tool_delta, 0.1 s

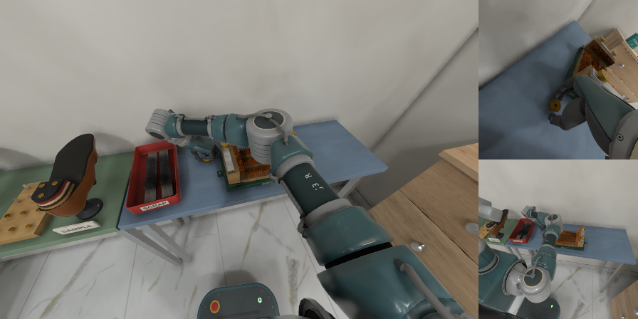R -133 479 434, 0 100 0, 95 0 30, 36, tips 15 21 124, 24 72 125, 6 72 125, -10 40 66, -22 39 60. Base. Camera 1297, 0 75 66, 100 0 0

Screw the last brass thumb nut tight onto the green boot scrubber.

R500500503t500499500i500501500m500500500r499500500l500500500 B500500500
